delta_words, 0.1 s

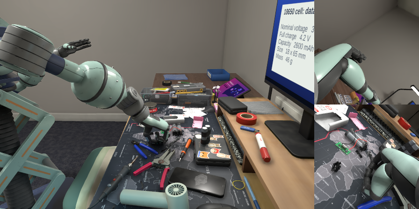R -5 438 718, -1 100 0, 98 1 19, 0, tips 17 38 107, 20 51 107, 6 43 66, -10 41 59. L -415 129 1257, 90 -17 -40, -37 20 -91, 96, tips 15 12 123, 21 -106 124, 4 -106 125, -13 -107 122. Camera 433, -1 36 93, 100 2 0

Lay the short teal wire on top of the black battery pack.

R up 4 open 1t501505497i500496498m500500499r500500500 L right 0
